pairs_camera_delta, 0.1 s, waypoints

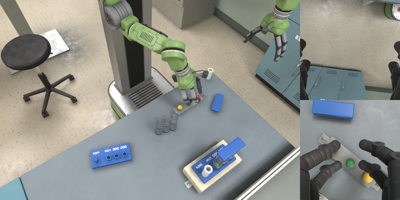R 191 -19 956, 44 59 68, -25 80 -54, 27, tips 18 -21 147, 18 21 147, -18 21 147, -18 -22 146. L 471 -220 940, 0 59 81, -64 -62 45, 126, tips 18 74 147, 18 -74 147, -18 -74 147, -18 74 147. Camera 867, 0 -56 -83

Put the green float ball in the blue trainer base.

R: position x=-4 y=+12 z=+21 rotation rx=-0.1 ry=+0.5 rz=-0.3 grip=-1 thumb thumb_x=+0 thumb_y=+0 thumb_z=+0 index index_x=+0 index_y=+0 index_z=-1 middle middle_x=+0 middle_y=+0 middle_z=+0 ring ring_x=+0 ring_y=+0 ring_z=+0 | L: position x=+0 y=+0 z=+0
